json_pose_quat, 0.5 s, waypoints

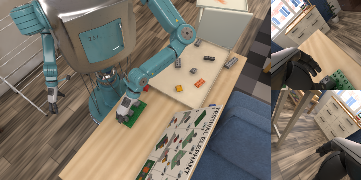R 90 -347 695, 0 0 -100, 77 -64 0, 96, tips 15 -12 123, 21 106 124, 4 106 125. L 418 -64 851, -1 -2 -100, -49 87 -2, 27, tips 14 -26 124, 23 -67 126, 6 -67 125. Base. Camera 754 -171 1658, -46 24 -86, 50 87 -3
{"right": {"position": [0.090, -0.347, 0.695], "rotation": [0.001, -0.906, -0.423, 0.000], "gripper": 0.096, "thumb": [0.015, -0.012, 0.123], "index": [0.021, 0.106, 0.124], "middle": [0.004, 0.106, 0.125]}, "left": {"position": [0.418, -0.064, 0.851], "rotation": [0.006, 0.252, -0.968, 0.010], "gripper": 0.027, "thumb": [0.014, -0.026, 0.124], "index": [0.023, -0.067, 0.126], "middle": [0.006, -0.067, 0.125]}, "base": [0.000, 0.000, 0.000]}

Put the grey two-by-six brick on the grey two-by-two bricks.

{"right": {"position": [0.089, -0.346, 0.695], "rotation": [0.001, -0.905, -0.424, -0.006]}, "left": {"position": [0.418, -0.064, 0.873], "rotation": [0.007, 0.252, -0.968, 0.007], "gripper": 0.028, "thumb": [0.015, -0.025, 0.124], "index": [0.024, -0.068, 0.126], "middle": [0.006, -0.068, 0.125]}}
